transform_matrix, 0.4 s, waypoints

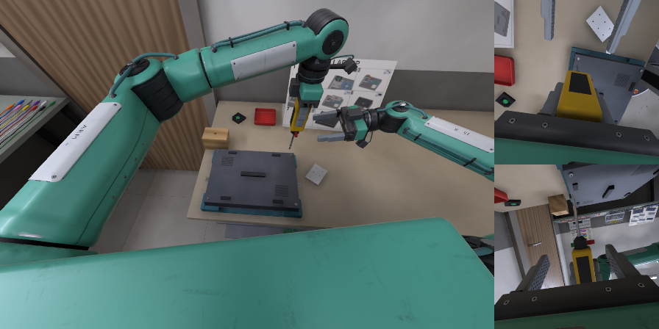R 509 -290 193, 17 95 -25, -98 18 -1, 90. L 516 -212 236, 0 -1 -100, -99 17 0, 42. Base. Camera 126 -12 573, 56 -6 -83, -10 -99 0
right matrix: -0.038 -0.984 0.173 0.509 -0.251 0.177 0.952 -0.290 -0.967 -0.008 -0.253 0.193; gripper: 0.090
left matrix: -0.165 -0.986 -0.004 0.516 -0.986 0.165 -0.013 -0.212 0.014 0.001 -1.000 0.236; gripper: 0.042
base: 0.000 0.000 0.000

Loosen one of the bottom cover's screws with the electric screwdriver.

right matrix: -0.036 -0.984 0.172 0.508 -0.252 0.175 0.952 -0.289 -0.967 -0.009 -0.254 0.193
left matrix: -0.164 -0.986 -0.003 0.513 -0.986 0.164 -0.016 -0.219 0.017 0.000 -1.000 0.237; gripper: 0.032
